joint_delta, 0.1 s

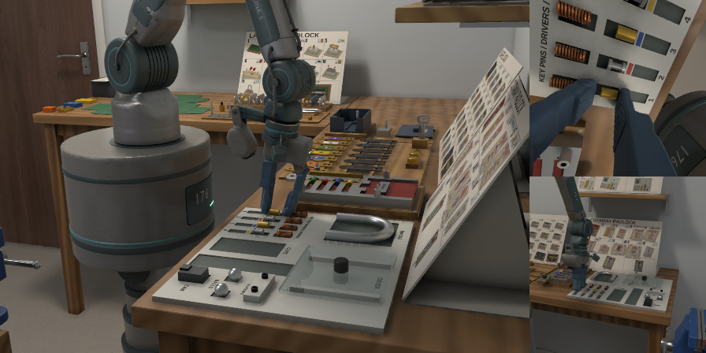R joints 22 31 127 -7 31 -106, 378 -156 23, -18 0 -98, -98 -1 18, 28. Torso joints 210. Base. Camera 748 -1232 423, -32 90 -29, 95 32 -3

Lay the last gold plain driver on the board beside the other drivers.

R500501498500500499505 B500500500
